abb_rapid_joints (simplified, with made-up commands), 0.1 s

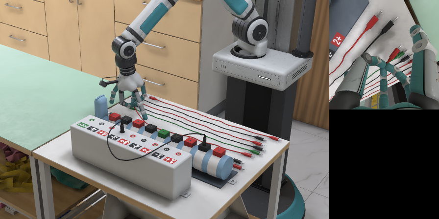R joints 24 36 97 -3 57 165, 532 -228 46, -17 2 -99, -98 13 17, 0, tips 0 -7 136, 90 -29 145, 6 5 136, -5 5 137, -97 -32 142. Torso joints 608. Base. Camera 1972 957 1006, -72 -52 -46, -59 81 1
MoveAbsJ [24.4,35.7,96.7,-3.4,56.7,165.3], v10, fine, tool0;
g_MoveTo 0.0;
Set_thumb [0.0,-7.2,135.7];
Set_index [90.3,-29.5,144.6];
Set_middle [5.6,5.1,136.5];
Set_ring [-5.3,4.6,136.9];
Set_little [-96.9,-31.5,142.0];
Set_torso [608.0];
Set_base [0.0,0.0,0.0];

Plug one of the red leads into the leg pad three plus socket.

MoveAbsJ [24.4,34.2,96.5,-3.2,58.5,164.6], v60, fine, tool0;
Set_thumb [0.0,1.5,128.5];
Set_index [89.4,-29.1,145.1];
Set_middle [-0.8,-1.1,130.4];
Set_ring [1.0,-1.8,130.6];
Set_little [-99.9,-32.5,140.0];
